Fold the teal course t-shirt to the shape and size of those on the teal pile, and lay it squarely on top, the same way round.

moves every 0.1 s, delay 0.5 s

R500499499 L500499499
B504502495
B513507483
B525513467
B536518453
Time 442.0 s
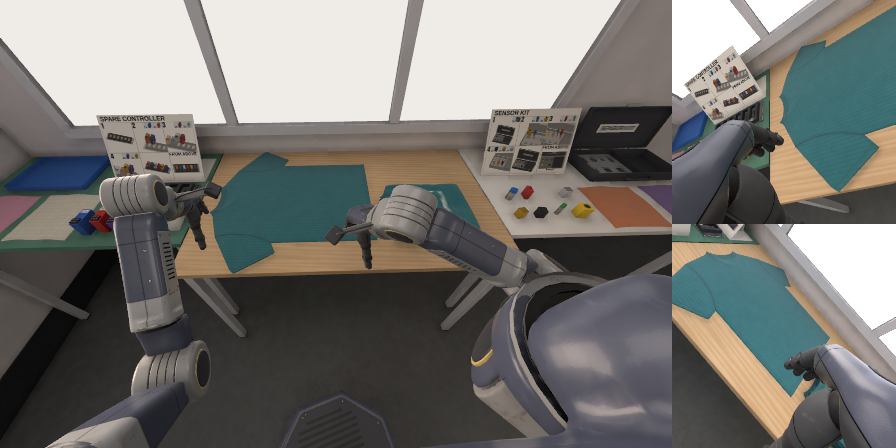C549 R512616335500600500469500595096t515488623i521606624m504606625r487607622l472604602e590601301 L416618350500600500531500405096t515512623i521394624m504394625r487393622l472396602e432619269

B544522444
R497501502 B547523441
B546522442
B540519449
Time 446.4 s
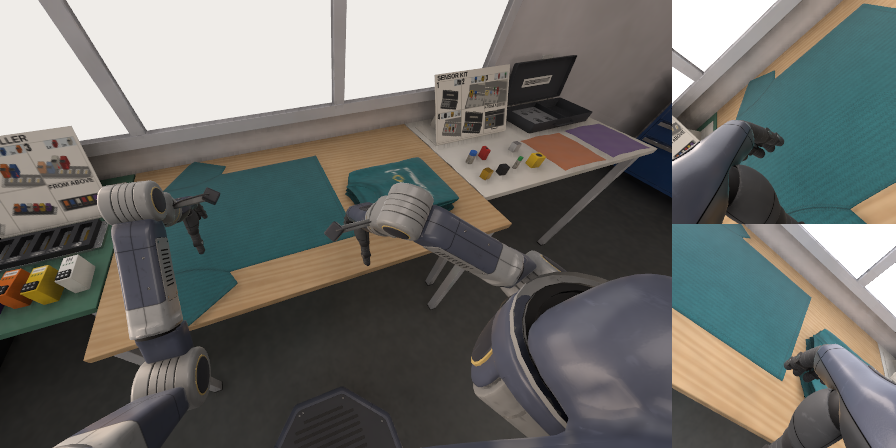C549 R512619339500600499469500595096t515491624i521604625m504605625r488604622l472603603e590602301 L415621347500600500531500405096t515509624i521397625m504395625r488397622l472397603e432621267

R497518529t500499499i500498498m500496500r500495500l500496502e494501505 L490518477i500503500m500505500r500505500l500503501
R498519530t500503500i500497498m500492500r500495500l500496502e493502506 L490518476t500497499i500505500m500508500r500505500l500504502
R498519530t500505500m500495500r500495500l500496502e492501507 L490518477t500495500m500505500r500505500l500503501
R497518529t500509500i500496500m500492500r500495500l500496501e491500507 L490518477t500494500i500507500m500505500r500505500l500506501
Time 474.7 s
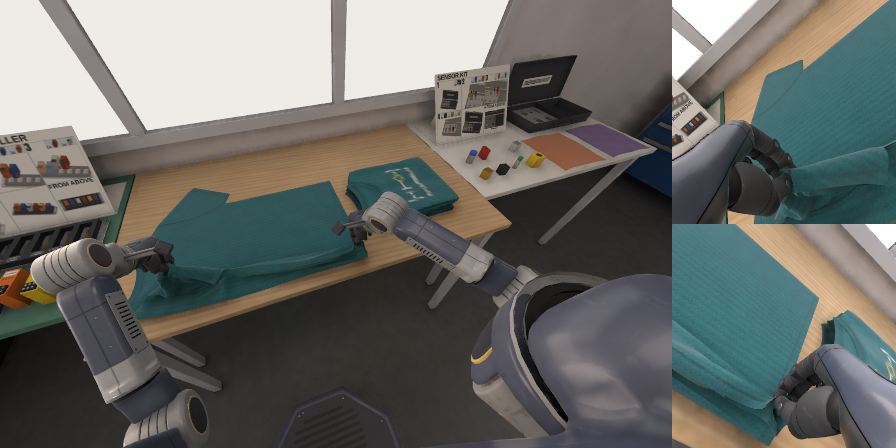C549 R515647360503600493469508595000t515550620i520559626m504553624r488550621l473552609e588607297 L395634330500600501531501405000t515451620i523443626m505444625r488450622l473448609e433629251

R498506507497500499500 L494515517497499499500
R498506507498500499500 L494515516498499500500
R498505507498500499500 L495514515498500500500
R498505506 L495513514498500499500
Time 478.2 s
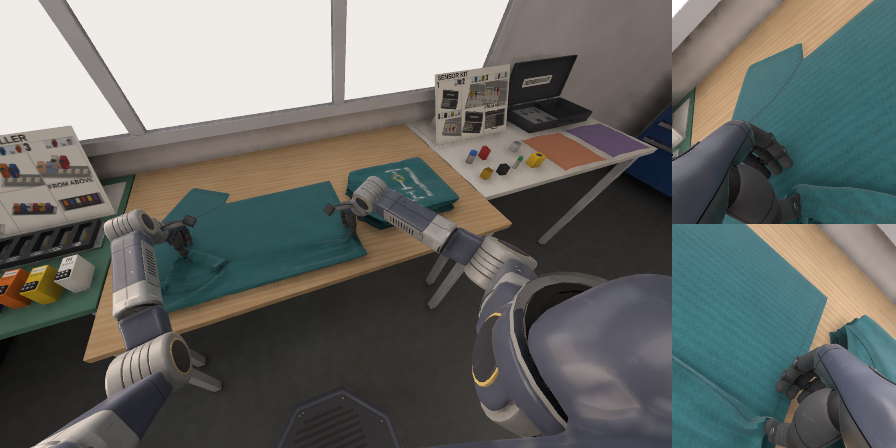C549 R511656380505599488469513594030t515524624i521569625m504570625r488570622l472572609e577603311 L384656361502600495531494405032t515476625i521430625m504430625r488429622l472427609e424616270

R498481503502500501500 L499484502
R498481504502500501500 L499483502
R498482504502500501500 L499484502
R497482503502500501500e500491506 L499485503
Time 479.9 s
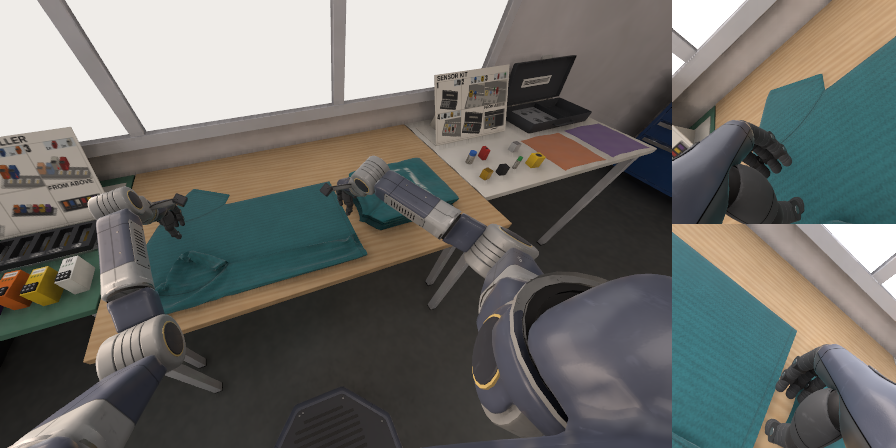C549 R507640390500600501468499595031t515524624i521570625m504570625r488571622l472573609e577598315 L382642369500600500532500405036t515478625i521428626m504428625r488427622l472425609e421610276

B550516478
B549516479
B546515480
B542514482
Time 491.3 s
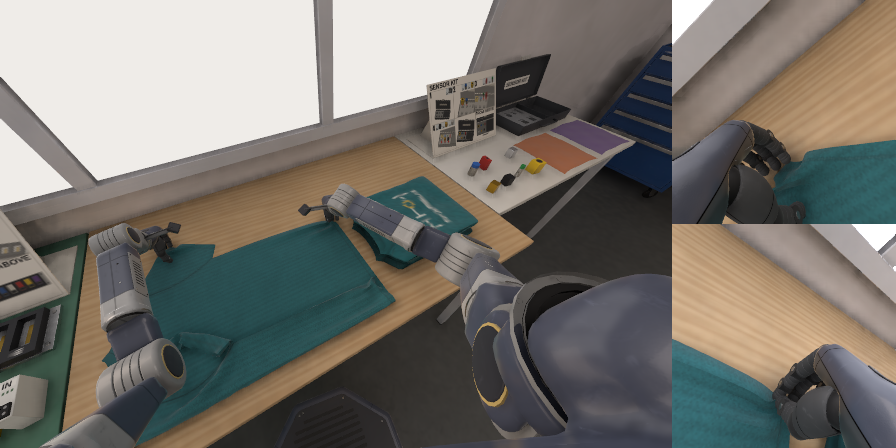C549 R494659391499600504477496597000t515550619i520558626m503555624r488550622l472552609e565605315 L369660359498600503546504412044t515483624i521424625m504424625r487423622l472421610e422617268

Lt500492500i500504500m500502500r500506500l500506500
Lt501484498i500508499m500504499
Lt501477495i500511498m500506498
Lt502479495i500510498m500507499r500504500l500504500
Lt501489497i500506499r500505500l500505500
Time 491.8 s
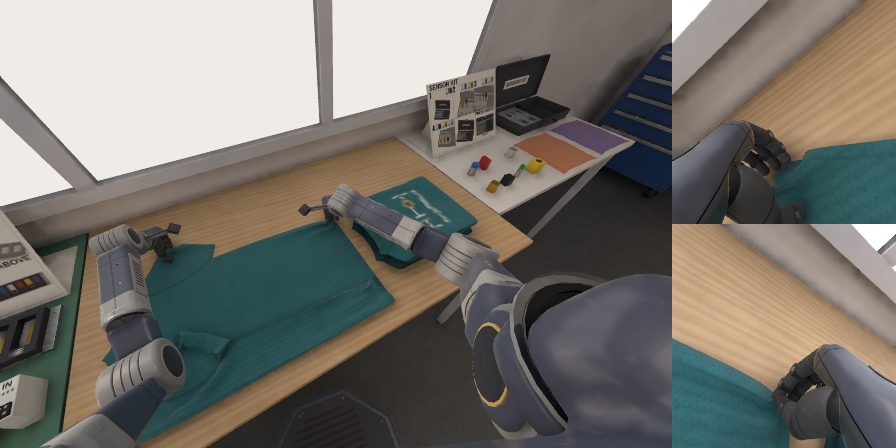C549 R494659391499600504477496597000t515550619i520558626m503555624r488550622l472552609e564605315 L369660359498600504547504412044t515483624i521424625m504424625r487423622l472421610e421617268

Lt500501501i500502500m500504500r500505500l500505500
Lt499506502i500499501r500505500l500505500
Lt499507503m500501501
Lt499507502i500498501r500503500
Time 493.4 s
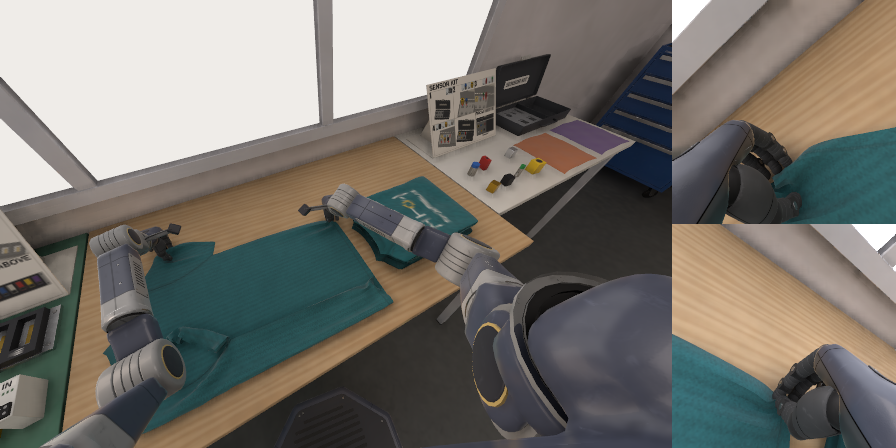C549 R494659391499600504477496597000t515550619i520558626m503555624r488550622l472552609e564605315 L369660359498600504546504412028t515473624i521431625m504430625r487431622l473429610e422617268

Lt503476491i500512497m500507498
Li499509497l500502499
Lt501490496i499507498r500502500l500503499
Lt501494499i499506499r500502500l500503500
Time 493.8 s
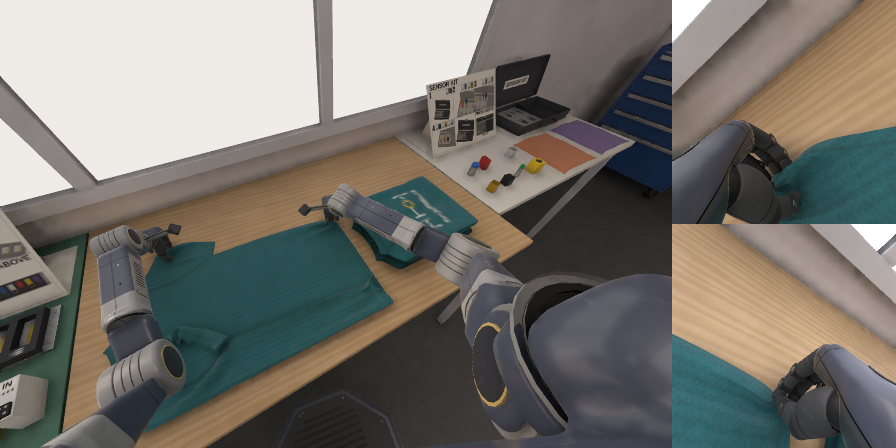C549 R494659391499600504477496597000t515550619i520558626m503555624r488550622l472552609e564605315 L369660359498600504546504412023t515470624i521435625m504432625r487434622l473432610e422617268

Lr500503500
Lt501495499m500501501l500502500
Lt502491496i500509497m500503500r500503500l500502500
Ll500502500
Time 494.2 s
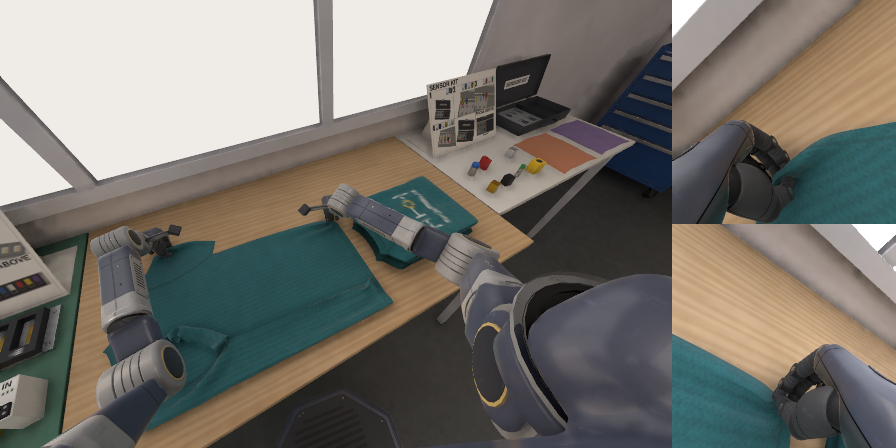C549 R494659391499600504477496597000t515550619i520558626m503555624r488550622l472552609e564605315 L369661359498600504546504412002t516456620i521440623m504438623r487438622l473436609e422617267

Lt503483492i500513496m500505499l500502500
Lt502482491i499514495m500505498
L501501499t503476488i499517494m500506498r500501500
Lt504474486i499519492m500507497r500502500l500501500
Ll500502500
Lt504474486i499521492m501507498r500502500
Ll500502500
Lt503474485m501506498r500502500
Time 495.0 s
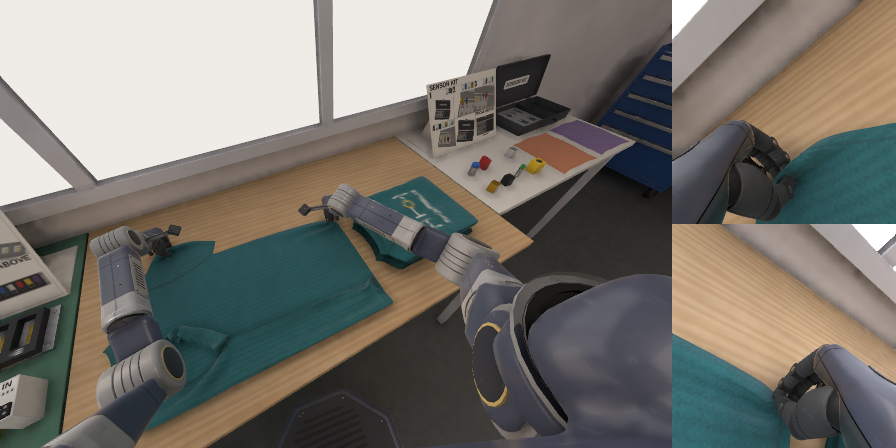C549 R494659391499600504477496597000t515550619i520558626m503555624r488550622l472552609e564605315 L369661359498600504547504412000t516456621i521441624m504441624r487442622l472440609e422617267

Lt503474485i494521491m500508497r500502500l500502500
hold
Li496522491
Li501524490r500501500
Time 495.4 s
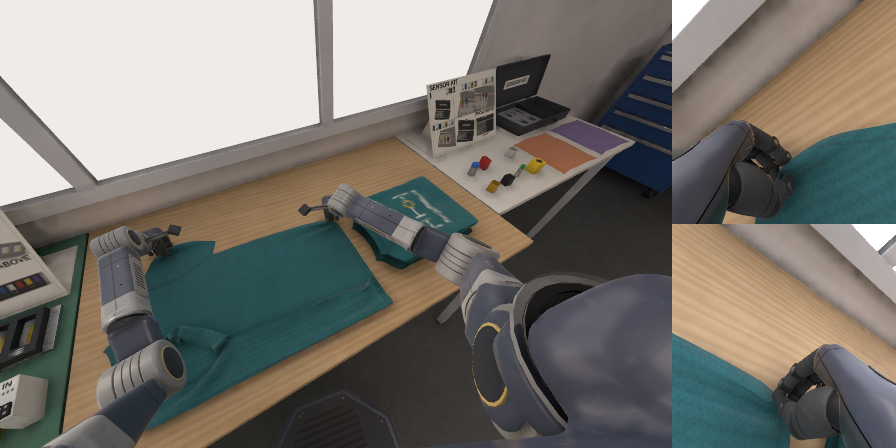C549 R494659391499600504477496597000t515550619i520558626m503555624r488550622l472552609e564605315 L369660359498600504547505412000t517453621i524441625m504443623r487445622l472442609e422617267

R500498498 L501500498l501501500
R501497498 L503496496m501509496
R502495497500499500500 L504491495t504475485r500501500l500501500
R502493495501499500500 L505487494i492520491m501510496l500501500
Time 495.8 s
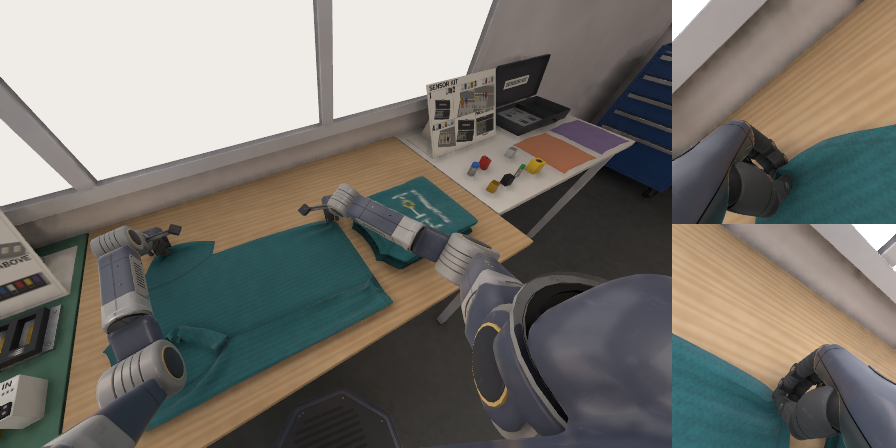C549 R494659391499600504477496597000t515550619i520558626m503555624r488550622l472552609e564605315 L369660359498600504546505412000t513453620i518440626m503443624r487446622l472444609e422617267

R501492495501499500500 L505485493501500500500
R501492495 L504484493t504475485
R502492496501499501500 L504486494t504475485
R502494497 L504489495i490518492
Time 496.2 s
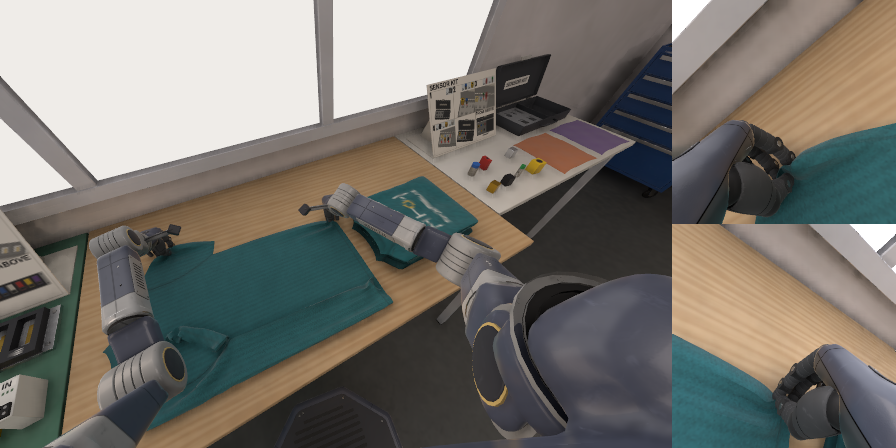C549 R495658390499600504477496597000t515550619i520558626m503555624r488550622l472552609e565605315 L370659358498600504547504412000t516452620i528443625m504443624r487447622l473445609e422618267

R501496497500499500500 L503492496
Li492520491
Li496523490r500501500l500501500
L500499499
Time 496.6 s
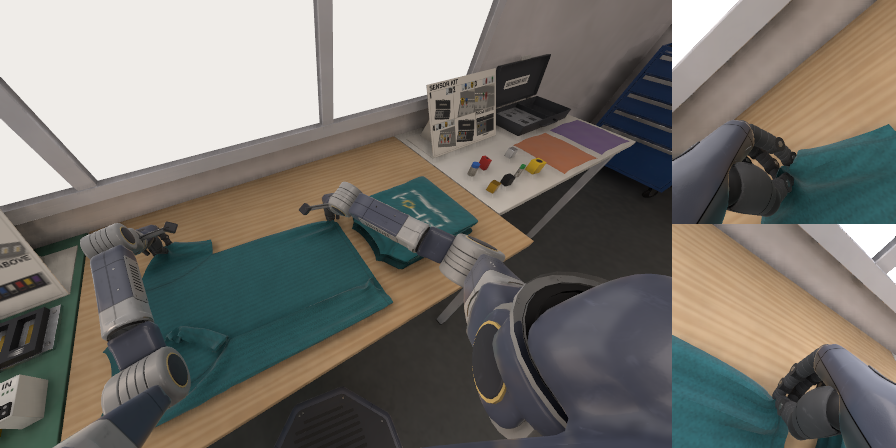C549 R495655389499600505476495597000t515550619i520558626m503555624r488550622l472552609e566605314 L371654356498600505547505412000t516451620i530445625m504442625r487448622l472446609e424620265

Lt510476486m502514493
Li502525489
hold
hold
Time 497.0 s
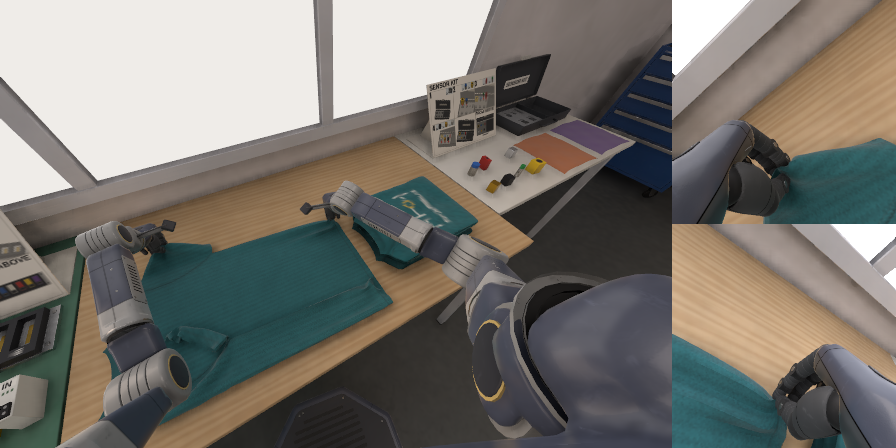C549 R495654388499600505475495597000t515550619i520558626m503555624r488550622l472552609e568605314 L372651355498600505547505412000t512450619i521441626m503441626r487448622l473446609e424620265

hold
hold
hold
R501499498 L501495496501500501500
R501497497501499500500 L503492493
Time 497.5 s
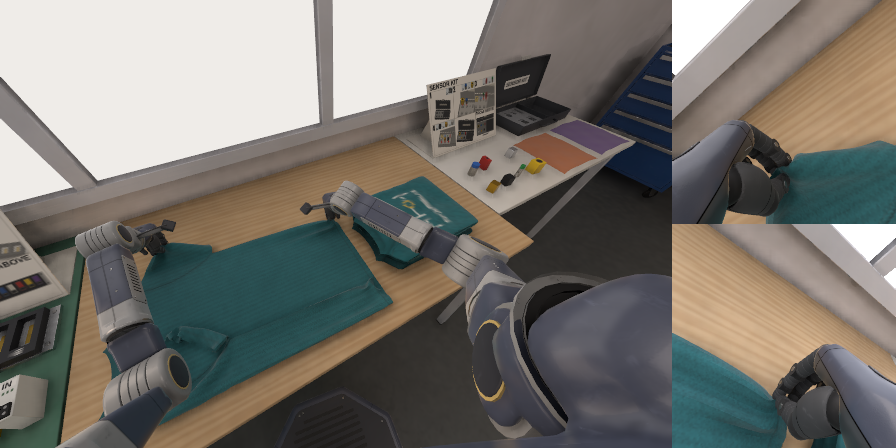C549 R495654388499600505475495597000t515550619i520558626m503555624r488550622l472552609e568605314 L372651355498600504547505412000t512450619i523442626m504439627r487449622l472447609e424620265

R502496496 L505490491
R502496496501499501500 L505489491
R502497496501499501500 L504488491501500500500
R502496496 L505488490
R502496496502499500500 L505488489501500501500
R503496496 L505486489
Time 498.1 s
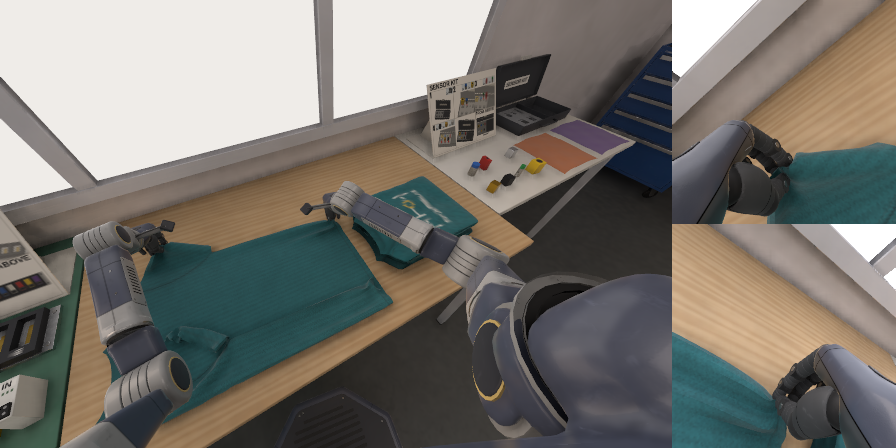C549 R496653388499600506474494596000t515550619i520558626m503555624r488550622l472552609e568605313 L373649353497600505547506412000t512450619i524443626m504439627r487449622l472447609e425621263

R503495495502499501500 L506485488
R503495495 L507485488501501500500
R502495495501498500500 L507484487
R503495495502498500500 L506483486501500501500
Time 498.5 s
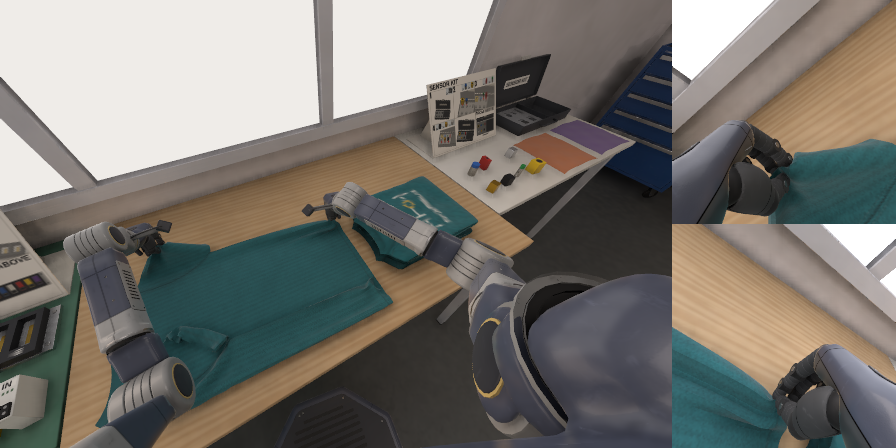C549 R496652386498600507473493596000t515550619i520558626m503555624r488550622l472552609e570606312 L375644349497600506547507412000t512450619i524443626m504439627r487449622l472447609e426623261

R503495494502499501500 L507484485
R503496493502499501500 L508485485501500500500
R504495493502498501500e507500496 L509487483502500500500
R504496493502498501500e508500496 L509488482502500501500
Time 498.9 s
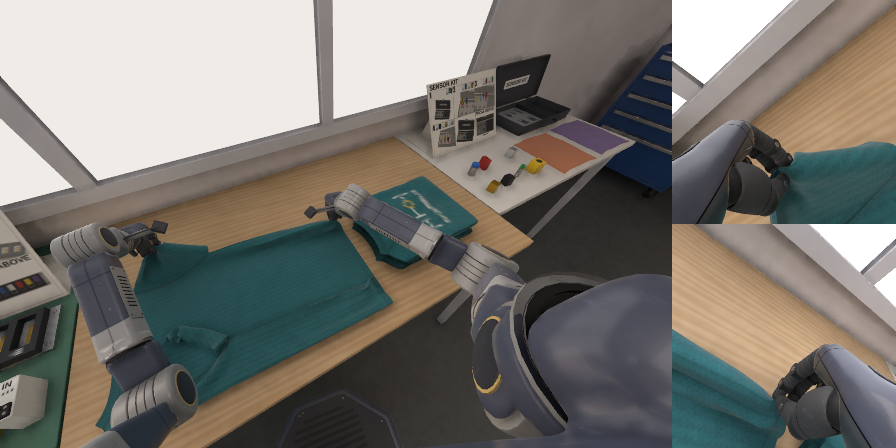C549 R497650385497599509472490595000t515550619i520558626m503555624r488550622l472552609e572607310 L377638345496600508546509412000t512450619i524443626m504439627r487449622l472447609e427624259

R504496493502498501500 L509488482502500501500
R504496492502498501500 L510487481
R504496492503498501500 L510487480501500501500
R504496493503498501500 L509487481502500501500
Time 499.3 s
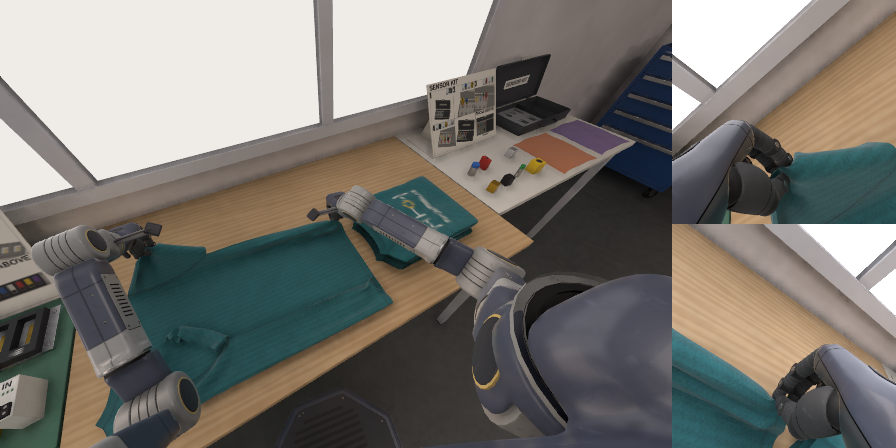C549 R498648383496599512470487594000t515550619i520558626m503555624r488550622l472552609e574608308 L380631339495599510546511412000t512450619i524443626m504439627r487449622l472447609e429626257

R504496492503497501500 L510488481502500501500
R504497492 L510490480
R505500492502498501500 L510500480501500500500
R504504492503498501500 L509510481502500501500
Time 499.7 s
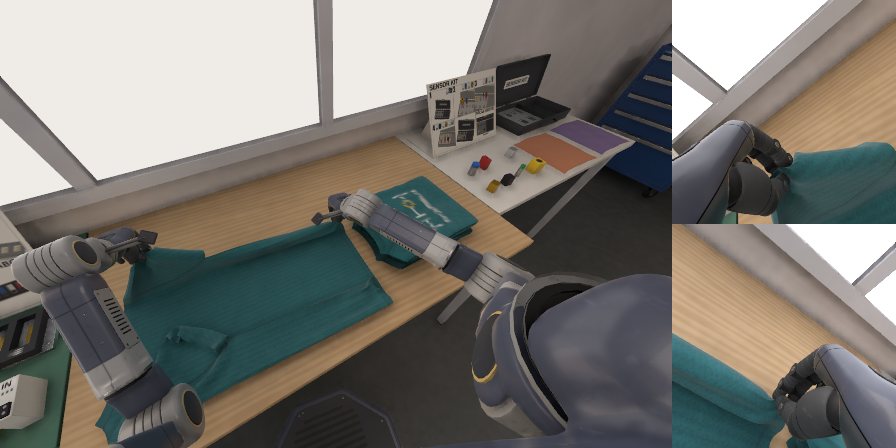C549 R500646380494599515467484593000t515550619i520558626m503555624r488550622l472552609e578608305 L384626331494599513546514412000t512449619i524443626m504439627r487449622l472447609e431628252

R504505492503498501500 L509515482502500501500
R504505492502498501500 L510516482502500501500
R504505493502499501500 L509516482
R503505492502499501500 L509516482502500501500
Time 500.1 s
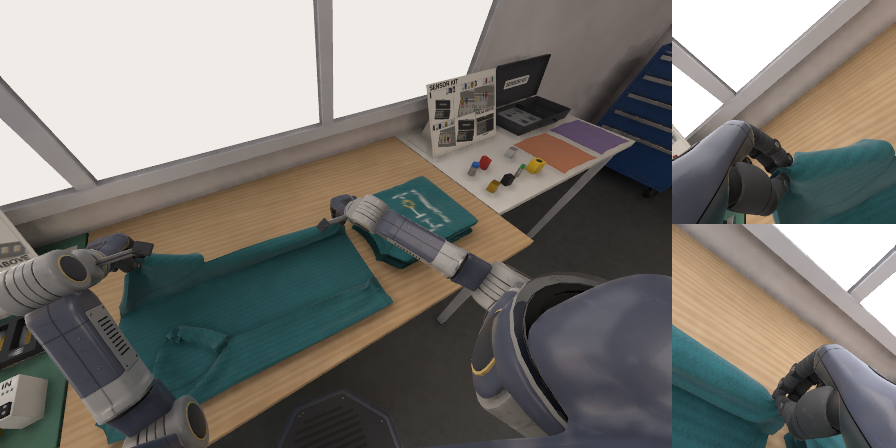C549 R501645377492598519464480591000t515550619i520558626m503555624r488550622l472552609e581610301 L388621323492598515546517413000t512449619i524443626m504439627r487449622l472447609e433630248

R504504492503498501500 L509515482
R504504492 L509515482502500501500
R504504493502499501500e505501491 L509515483
R503505493502498501500e505501491 L509515483501500500500
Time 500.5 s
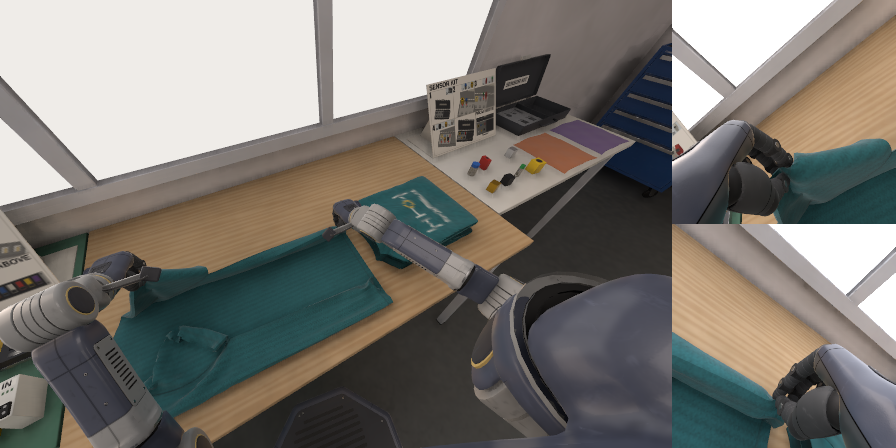C549 R503647374490597522462476589000t515550619i520558626m503555624r488550622l472552609e583613295 L392626315490598518545521413000t512449619i524443626m504439627r487449622l472447609e440634236

R504505493e503502490 L508515484
R503504493501499501500e503502490 L508516484501500500500
R503504493502498501500 L508515484501500501500
R503504493 L508514484
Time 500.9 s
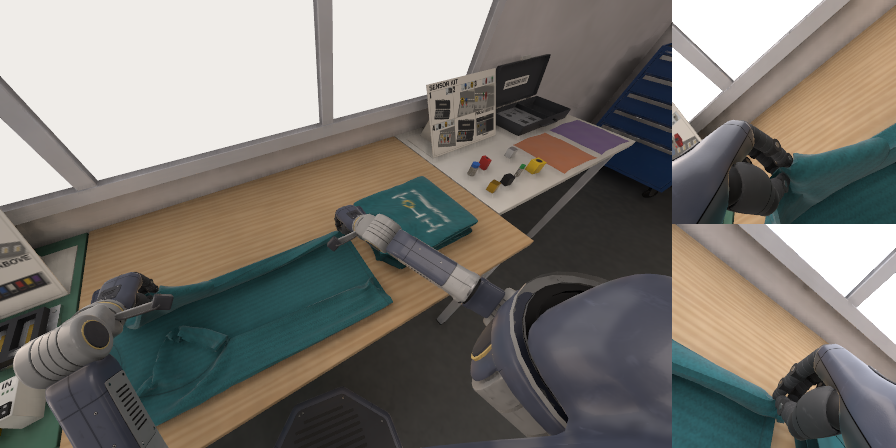C549 R505649372488596525461472588000t515550619i520558626m503555624r488550622l472552609e585616289 L396633308489597521545524414000t512449619i524443626m504439627r487449622l472447609e448635222

R503504494501499500500 L508513485501500500500
R503504494501499500500 L507513486501500500500
R503504494501499501500 L506512486
R502504494 L506512487
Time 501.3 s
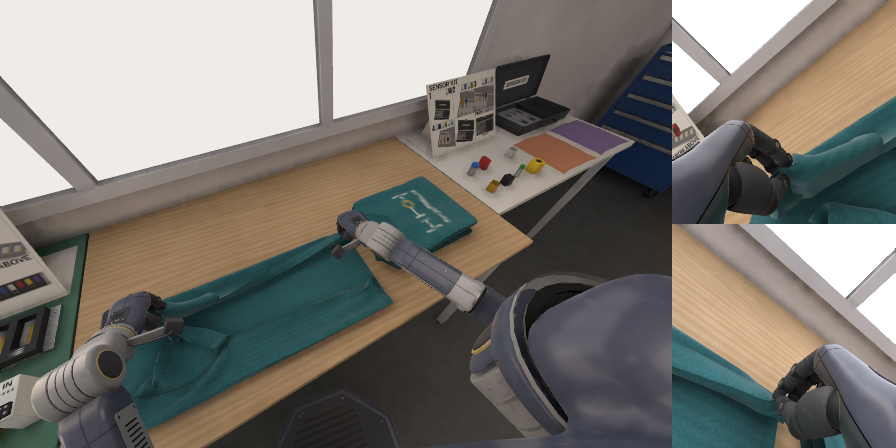C549 R506652369487595527460470586000t515550619i520558626m503555624r488550622l472552609e586617285 L399640302489597522545525414000t512449619i524443626m504439627r487449622l472447609e455633210

R502503495501499500500 L506511488501500501500
R502502495501499500500 L505510489
R502502496 L505509490
R502502496501499500500 L504507491
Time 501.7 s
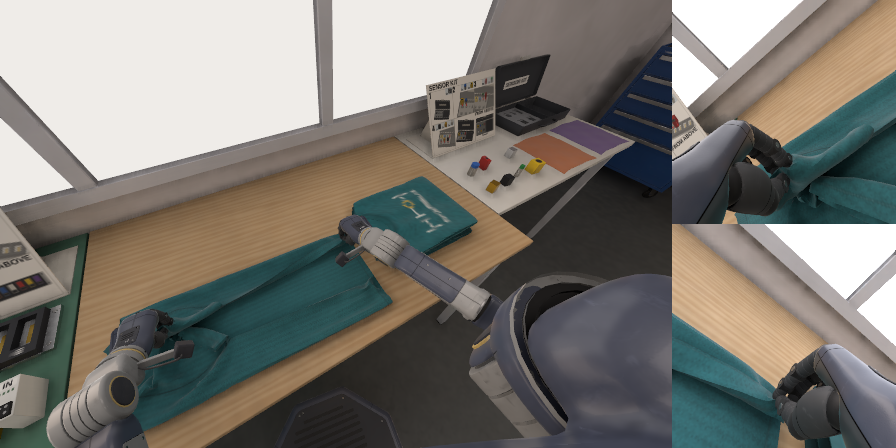C549 R507654367486595529458468585000t515550619i520558626m503555624r488550622l472552609e588618281 L403647295488596523545526415000t512449619i524443626m504439627r487449622l472447609e461628199

L503504494
hold
R500500499 L500500499
hold
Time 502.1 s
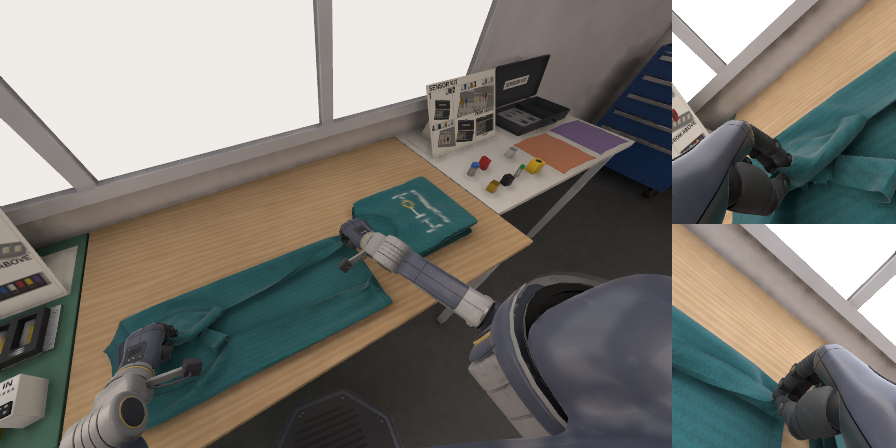C549 R508656365485594530457466584000t515550619i520558626m503555624r488550622l472552609e588618278 L406652290487596524545527415000t512449619i524443626m504439627r487449622l472447609e465624192

hold
hold
R501499498498500499500t504520489i499479491m501491496r500501500l500501500 L501500498499500499500t507479489i496520491m501513494l500499500
R501499497496500498500t502506497i500488495m501497498r500505500l500505500 L501501497498500498500t505493497i496511495m501508496r500496500l500496500
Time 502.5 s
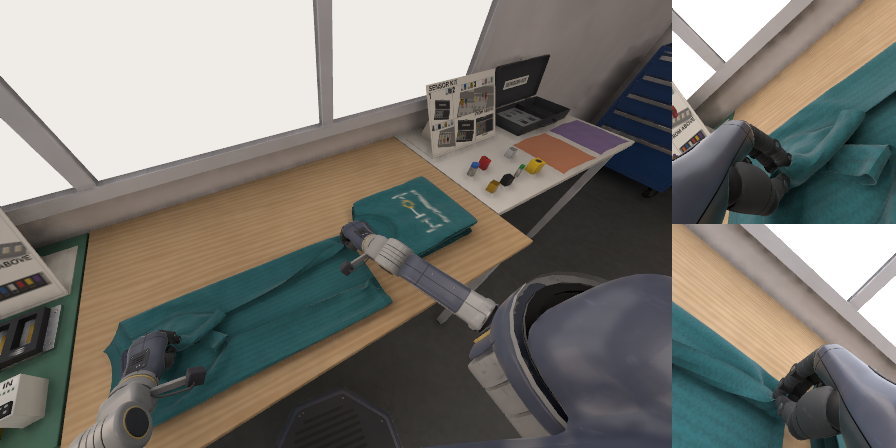C549 R508656364484594530456466583000t515550619i520558626m503555624r488550622l472552609e589618277 L407654288487596524545527415000t512449619i524443626m504439627r487449622l472447609e467622189

R501499497495500498500t500489503i500499498m501503500r500508500l499507500 L501501496497500498500t503511504i495500499m500503498r500492500l500493500
R502500497495500498500t498484505i498502500m501505501r500508500l500508500 L502500496497500499500t503517505i494495501m500502499l499492500
R502500497495500497500t499478505i498506500m501509501r500509500l500506500 L502500496497500499500t505523505i497492500m500498498r500492500l500491500
R501499496495500497500i499505500m500506501r500506500l501506500 L502501495497500498500t504516503i498494500m500498499l500495500
R501499496495500498500t500490501i499507500m500507500r500507500l500508500 L501501496497500498500t501510501i499492500m500493500r500492500l501493500
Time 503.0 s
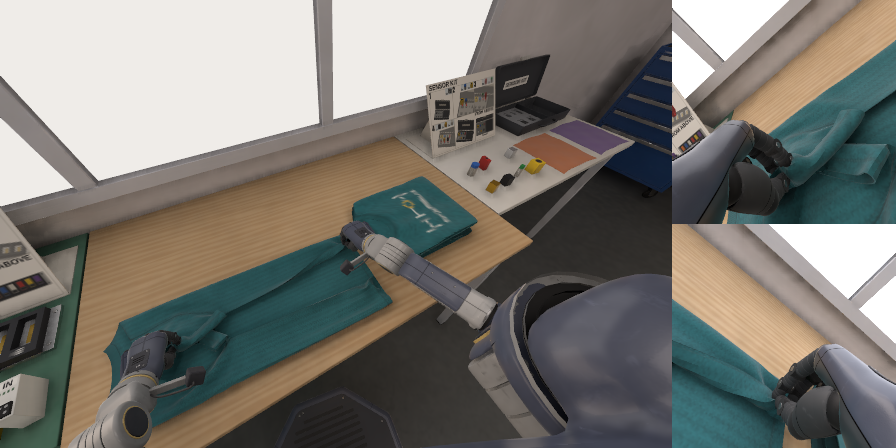C549 R509656364485595528456468584000t517550620i523558626m503555625r488551622l472553609e589618277 L407654288488597523545526414000t512449619i527446625m504439627r487449622l472447609e467622189

R501500497496500498500t500498500i500503500m500502500r500503500l501505500 L501501496497500498500t500502500i500497500m500497500r500496500l500496500
R502500497496500497500t500496500i500506500m500505500r500506500l500507500 L501500496497500498500t499503499i501495500m500493500r500493500l500493500
R502500496495500497500 L502500496497500498500t499501500i501498500m500497500r500497500l500497500
R504500492496500498500 L504501493497500498500t499503500i501496500m500496500r500496500l500496500
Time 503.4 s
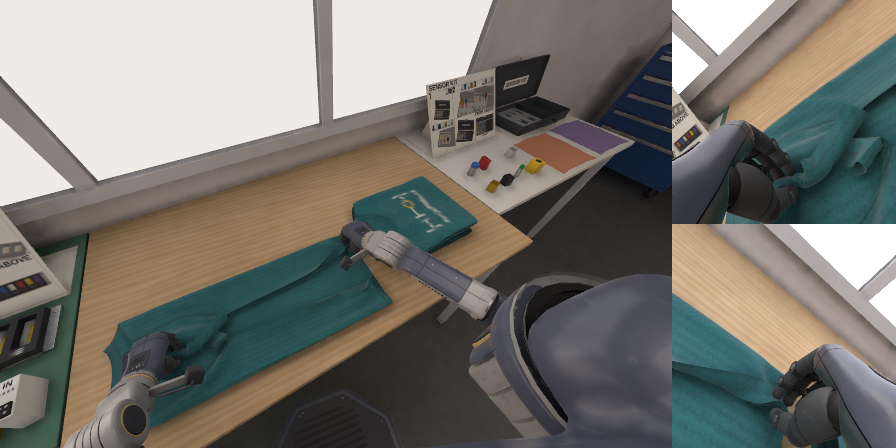C549 R510657362489597521455476586014t515533624i521561625m504562625r488561622l472561609e591615282 L408654286490598518545521413014t515468624i521439625m504439625r487440622l472437609e466622190

R506500488497500498500i500501500 L506501490497500499500t500502500i500498500
R507499485497500498500 L507500488497500499500
R507498484497500498500e508495496 L507500489497500498500i500499500r500499500
R506498485497500499500 L506500489497500498500
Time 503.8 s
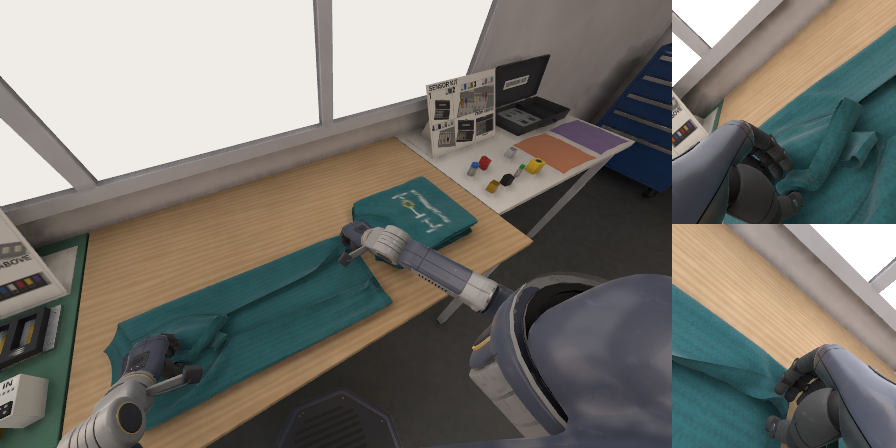C549 R510657361493599514454484588026t515526625i521567625m504567625r488567622l472569609e591612285 L409655284493599514546515413026t515474624i521433625m504433625r487433622l472430609e466623191

R506500486497500499500 L506500489497500498500t500501500m500499500
R506499485497500498500 L506501489497500498500
R506498485497500498500t500499500i500501500m500501500r500501500l500501500 L506499489497500499500i500499500r500499500l500499500
R505490489498500499500 L504491493498500499500
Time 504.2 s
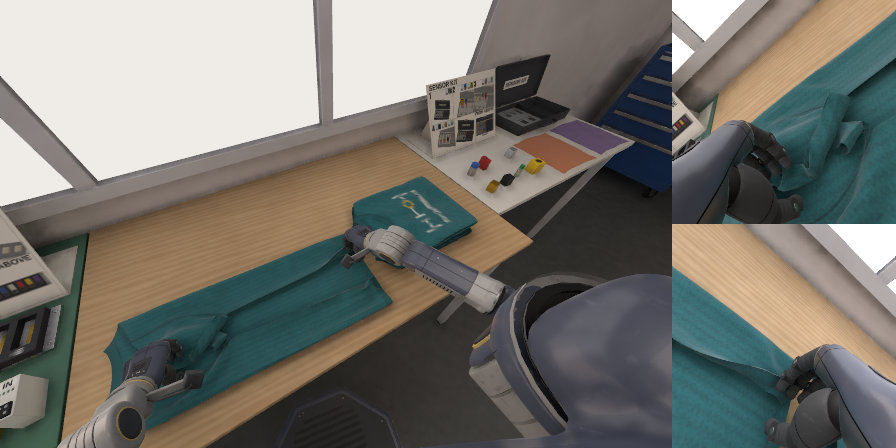C549 R513657355495600509454490588030t515524625i521569625m504569626r488570622l472571609e593611285 L411655280495599509546510412031t515476624i521431625m504430625r487430622l472428609e467622189

R502482492498500499500m500502500r500502500l500502500 L503484497498500499500t500501500m500499500l500499500
R501479493t500499500r500501500 L502481499
R500479494499500499500t500498500i500501500r500501500 L502481499499501499500t500501500i500499500r500499500l500499500
R500478494r500501500 L502480498t500501500
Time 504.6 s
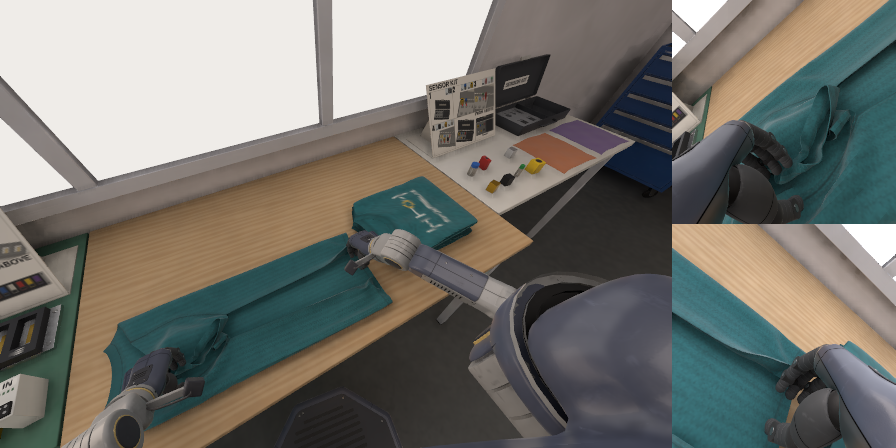C549 R516657349498600504454495589030t515524625i521569625m504569626r488570622l472571609e596609282 L414655276498600505547505412032t515477624i521430625m504429625r487429622l472428609e468620187

R500478493499499500500i500502500m500501500l501502500e504490508 L501480499499500499500t500501500m500499500l500498500
R501479493r500501500e505488508 L501480499
R501481494499500499500l500501500e503492508 L502482499499500500500
R500488495 L501489499499500500500
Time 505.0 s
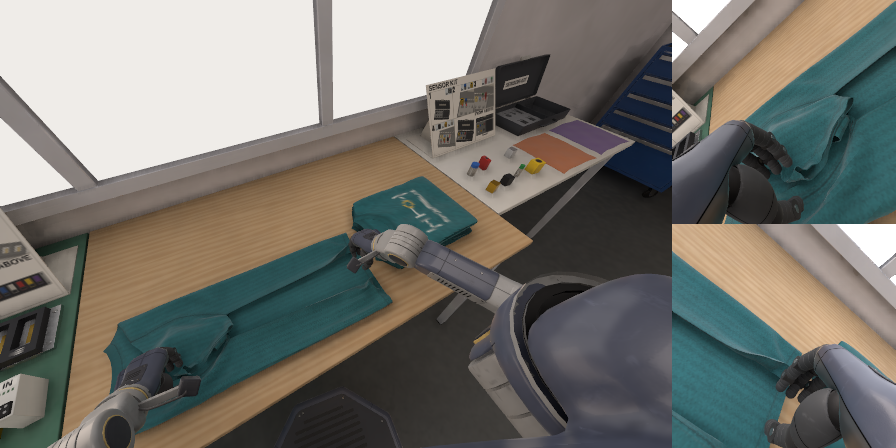C549 R517649346499600502454498589032t515523624i521570625m504571626r487571622l472573609e598607282 L416649274499600502547503412034t515477624i521429625m504429625r487429622l472427609e468621188

hold
R500499499
hold
hold
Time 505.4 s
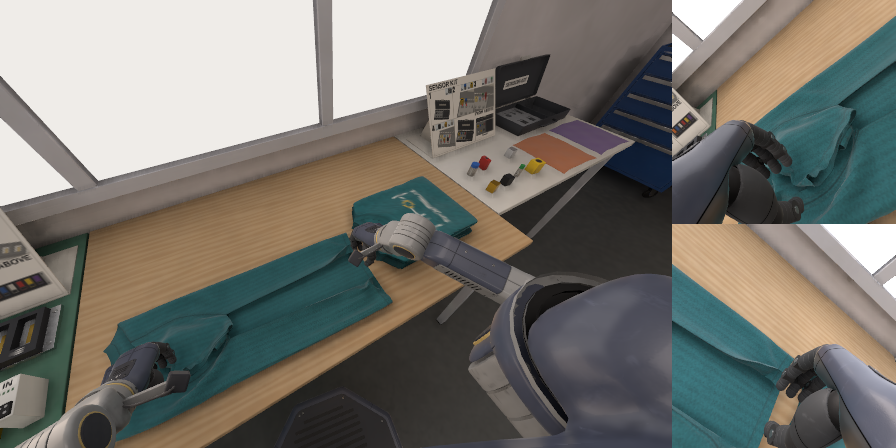C549 R517641344499600501453499588035t515522624i521572625m504572626r487572622l473575609e600603285 L416641274500600501546501411035t515478624i521428625m504428625r487428622l472425609e465624192

hold
hold
hold
L499500499
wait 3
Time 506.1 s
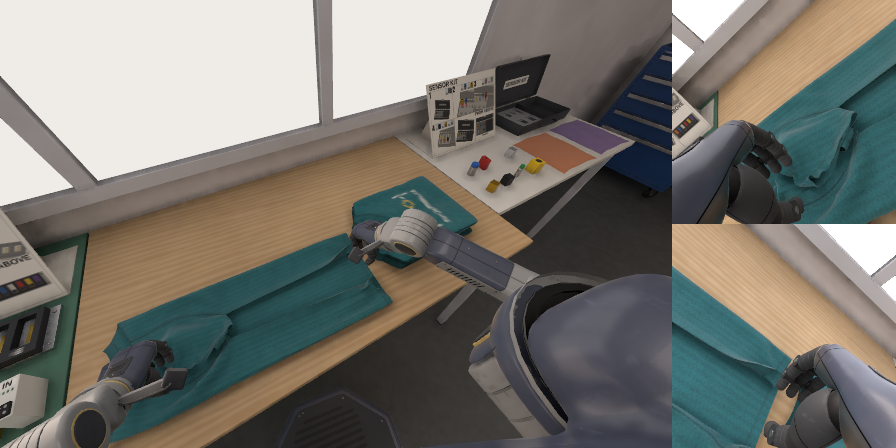C549 R517638343500600500454500589035t515522624i521572625m504572626r487573622l472575609e600602287 L416638274500600500546500411036t515478624i521428625m504428625r487428622l472425609e463626195

B499501503
B498502513
B495504527
B492506541
R498498498500500500500 B490508552
B489509561
B487509568
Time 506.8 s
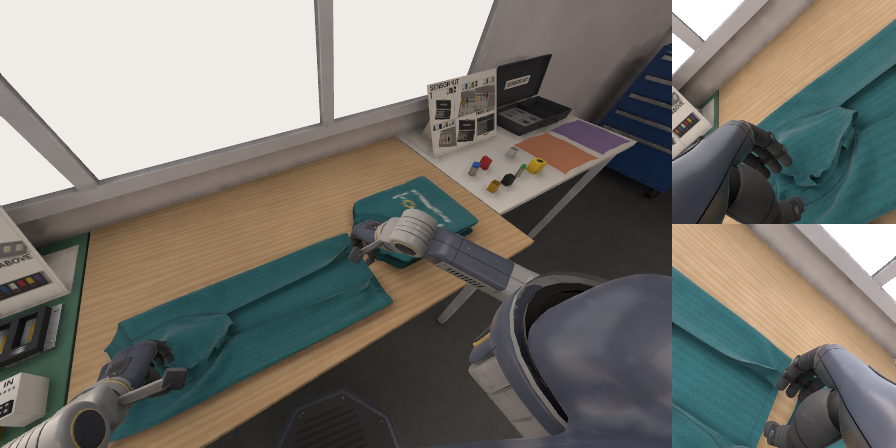C549 R517638342500600500454500589035t515522624i521572625m504572626r487573622l472575609e600602286 L416638274500600500546500411036t515478624i521428625m504428625r487428622l472425609e463626195

B486510572
R501500499 B486510572
B487510570
B488509565
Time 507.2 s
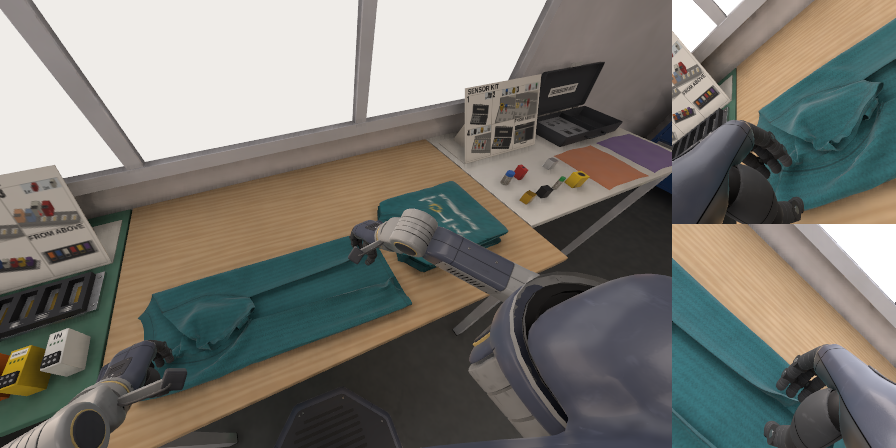C549 R517638342500600500453500589035t515522624i521572625m504572626r487573622l472575609e602602285 L416638274500600500546500411036t515478624i521428625m504428625r487428622l472425609e463626196

B490508557
B492507547
B494505534
B496503520
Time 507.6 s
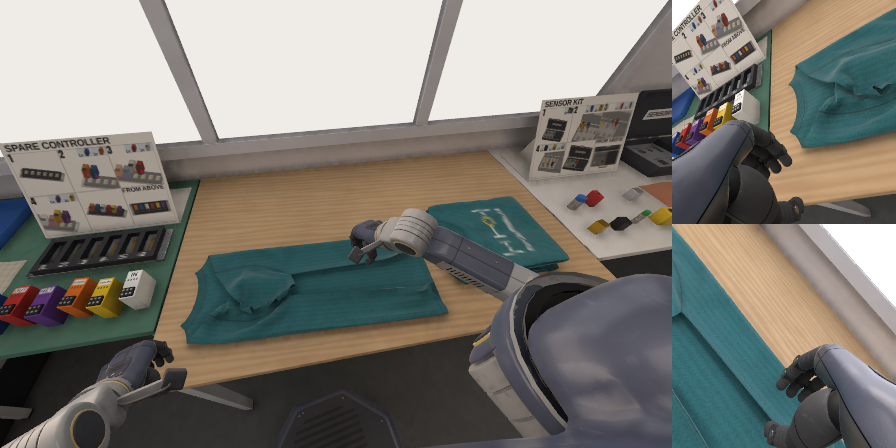C549 R518638343500600500454500589035t515522624i521572625m504572626r487573622l472575609e602602285 L416638274500600500546500411036t515478624i521428625m504428625r487428622l472425609e463626197

hold
hold
hold
hold
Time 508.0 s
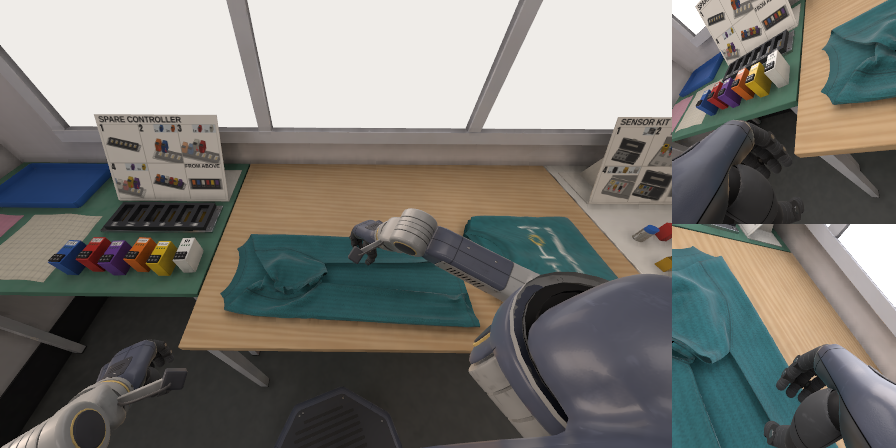C549 R517638343500600500454500589035t515522624i521572625m504572626r487573622l472575609e601602286 L416638274500600500546500411036t515478624i521428625m504428625r487428622l472425609e463626196

hold
R494498501500499500500 L501499501500503500500
R489498503500497500500 L502498505500507500500
R487499505500496500500 L502499508500509500500
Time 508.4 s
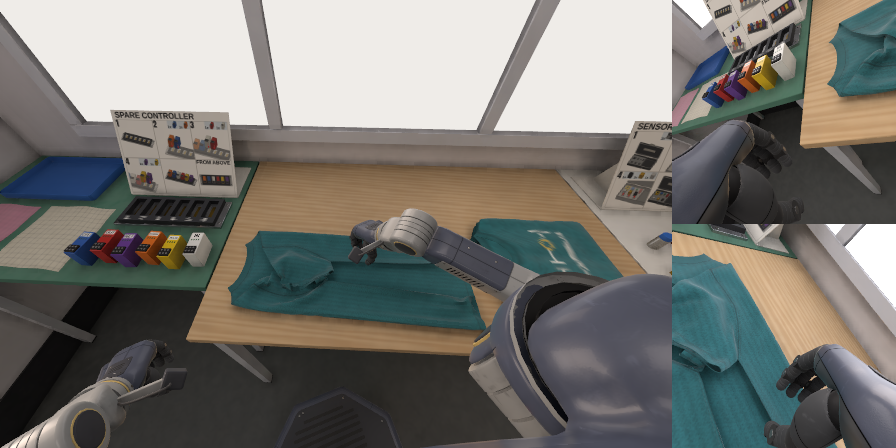C549 R517638343500600500454500589035t515522624i521572625m504572626r487573622l472575609e600602287 L416638274500600500546500411036t515478624i521428625m504428625r487428622l472425609e463626195

R486499506501496500500t500499500 L503500508501510500500t500501500i500499500r500499500
R484499506501496500500 L504499508501511500500
R483499506500495500500 L504499509500512499500
R482499506500494501500 L504500510500513499500
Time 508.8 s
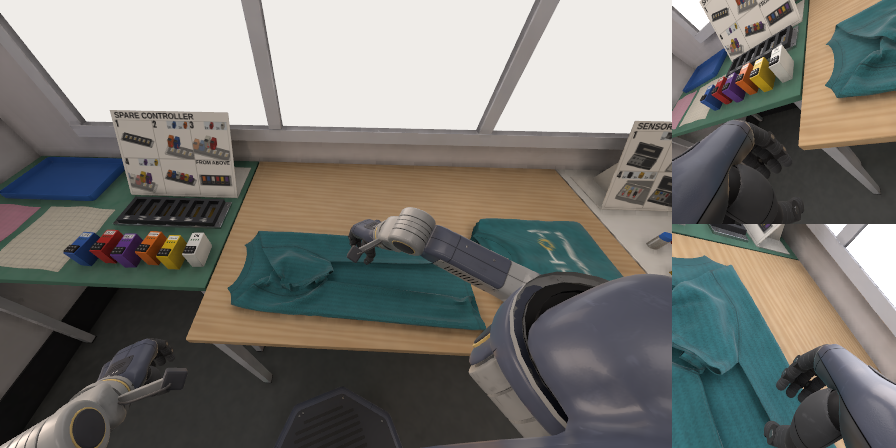C549 R516638343500600500453500588035t515522624i521572625m504572626r487573622l472575609e599602288 L417638275500600500545500411036t515478624i521428625m504428625r487428622l472425609e463626196

R480499508501495501500m500501500r500501500l500501500 L505501511501514500500
R479500508501495500500 L505501512501514500500
R478501508500494500500 L505500512500515500500
R477501509500493501500 L505501513500516500500
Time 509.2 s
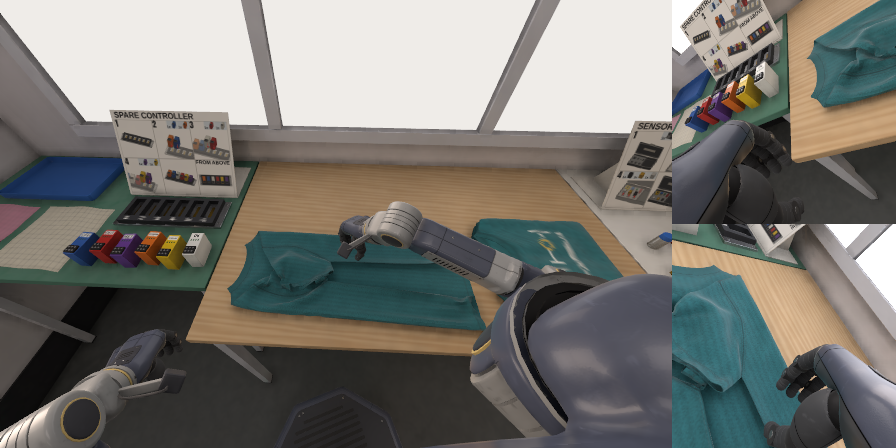C549 R509638346500600500447500585036t515521624i521572625m504572626r487573622l472575609e596602294 L418638279500600501528501404037t515479624i521427625m504428625r487427622l472425609e460629200

R477501510501493501500i500501500e485493518 L506502514501516499500m500499500
R476501510501493500500 L506502514501517499500
R475502509501493500500 L506502514501517500500
R475502510501493501500 L506502515501517500500
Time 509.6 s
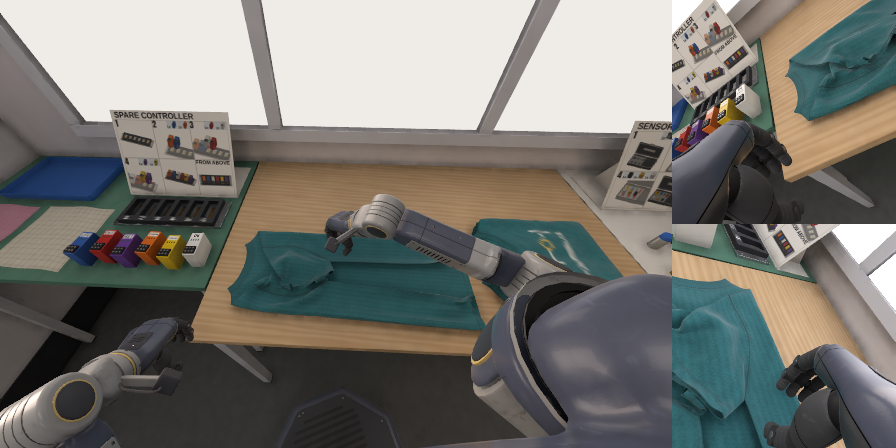C549 R501638350499600500440499580037t515521624i521572625m504573626r487573622l472575609e590601301 L421638285500600501507501400037t515479624i521427625m504428625r487427622l472425609e456632207

R475503510500493501500t500499500 L506503515501518500500t500501500r500499500l500499500
R474503510500493501500 L506503515500518499500
R474503510501493501500 L507503515500518499500
R474503511501493500500 L507504515501518500500
